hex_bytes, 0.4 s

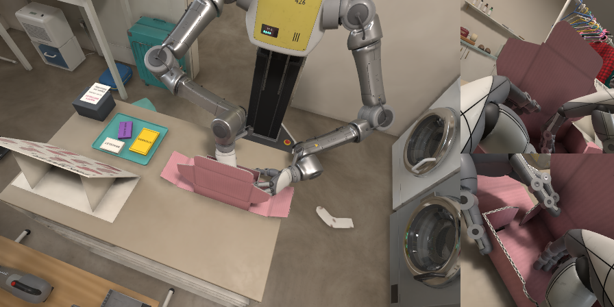R 38 862 480, -3 95 30, 10 30 -95, 77, tips 11 3 134, 23 92 136, 7 100 135, -11 100 131. L 113 829 437, -93 29 22, 31 31 90, 91, tips 10 2 135, 24 -101 138, 8 -108 136, -6 -112 130. Base. Camera 896, 4 84 55, 100 -5 0

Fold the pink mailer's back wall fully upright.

6BB6535857A87F37E74E280A83F8018168097F37F77BB7F28007C08007FC7FD8038008008001B5800800800800800800800800800800800800800800800
